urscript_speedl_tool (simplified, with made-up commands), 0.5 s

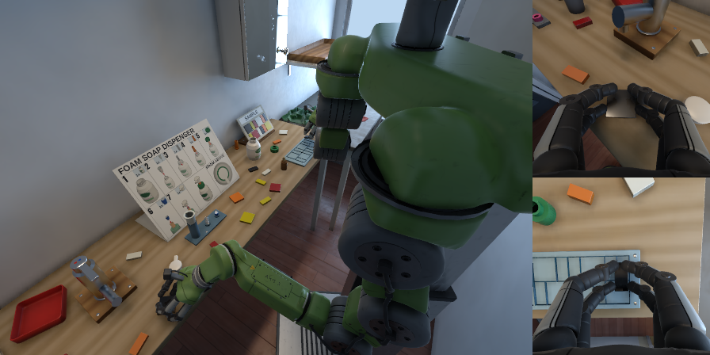R 219 646 1154, -28 94 18, 55 1 83, 2, tips 18 -10 145, 18 7 144, -18 17 147, -18 -17 147. L -293 685 298, -75 65 -11, -14 0 99, 13, tips 18 16 144, 18 -13 143, -18 -29 146, -18 29 146. Base. Camera 712, -1 63 77, 100 2 0

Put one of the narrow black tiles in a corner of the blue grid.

right: speedl(in_tool([-0.005, 0.003, 0.006, 0.00, -0.03, 0.01]), a=5)
right: rq_move(255)
right: set_thumb([0.000, -0.001, 0.002])
right: set_index([0.000, 0.004, 0.003])
right: set_middle([0.000, 0.005, 0.002])
right: set_ring([0.000, -0.004, 0.002])
left: speedl(in_tool([0.000, 0.000, 0.000, 0.00, 0.00, 0.00]), a=5)
left: rq_move(230)
left: set_thumb([0.000, 0.000, 0.000])
left: set_index([0.000, 0.000, 0.000])
left: set_middle([0.000, 0.000, 0.000])
left: set_ring([0.000, 0.000, 0.000])
set_base([0.000, 0.000, 0.000])
